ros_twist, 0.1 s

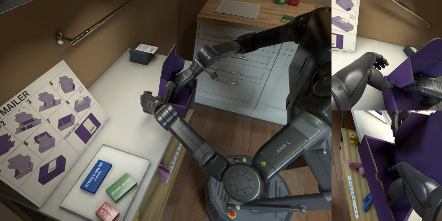R 488 -30 835, 8 -5 -100, 73 68 2, 95, tips 14 -9 124, 20 100 126, 4 102 126, -13 103 121, -27 99 105. L 559 114 921, 2 -87 -50, -100 -3 0, 52, tips 15 -14 125, 21 -81 125, 4 -80 125, -13 -81 122, -28 -83 109. Base. Camera 290 770 1539, 23 -67 -70, -94 -35 2

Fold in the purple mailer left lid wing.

right_twist: {linear: {x: 0.000, y: 0.000, z: 0.000}, angular: {x: 0.00, y: 0.00, z: 0.00}}
right_gripper: {position: 0.092}
right_thumb: {thumb_x: 0.014, thumb_y: 0.011, thumb_z: 0.000}
right_index: {index_x: 0.000, index_y: 0.000, index_z: 0.000}
right_middle: {middle_x: -0.003, middle_y: 0.011, middle_z: -0.007}
right_ring: {ring_x: 0.000, ring_y: 0.000, ring_z: 0.000}
right_little: {little_x: 0.000, little_y: 0.000, little_z: 0.000}
left_twist: {linear: {x: 0.013, y: -0.045, z: 0.023}, angular: {x: 0.00, y: 0.00, z: 0.00}}
left_gripper: {position: 0.057}
left_thumb: {thumb_x: 0.000, thumb_y: 0.000, thumb_z: 0.000}
left_index: {index_x: 0.000, index_y: 0.000, index_z: 0.000}
left_middle: {middle_x: 0.000, middle_y: 0.000, middle_z: 0.000}
left_ring: {ring_x: 0.000, ring_y: 0.000, ring_z: 0.000}
left_little: {little_x: 0.000, little_y: 0.000, little_z: 0.000}
cmd_vel: {linear: {x: 0.000, y: 0.000}, angular: {z: 0.00}}
